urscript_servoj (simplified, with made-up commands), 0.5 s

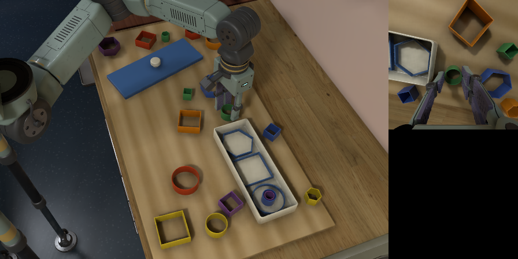R joints -42 106 77 99 72 99 105, 707 -90 953, 0 0 -100, -24 97 0, 37. Torso joints 604. Base. Camera 402 -672 1727, 21 56 -80, 94 -34 1
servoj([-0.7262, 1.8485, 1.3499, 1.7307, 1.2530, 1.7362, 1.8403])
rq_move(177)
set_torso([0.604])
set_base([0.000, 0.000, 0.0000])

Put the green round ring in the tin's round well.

servoj([-0.6721, 1.9087, 1.3052, 1.6541, 1.1987, 1.7924, 1.8330])
rq_move(183)
